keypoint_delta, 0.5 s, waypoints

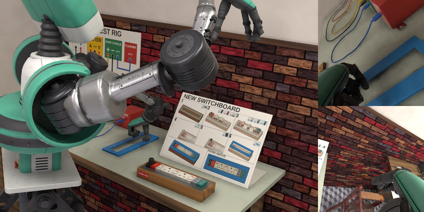R 210 138 1080, 0 100 0, 93 0 38, 96, tips 15 -12 123, 21 106 124, 4 106 125, -13 107 122, -28 104 102. L -49 714 1680, 0 100 -1, 81 0 -59, 27, tips 17 -18 107, 17 -76 108, 6 -44 74, -10 -40 66, -21 -39 60. Base. Camera 744, 2 31 95, 100 -6 0

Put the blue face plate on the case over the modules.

R500500500 L498535497498500502506501497t500500500i500500500m500500500r500500500l500500500
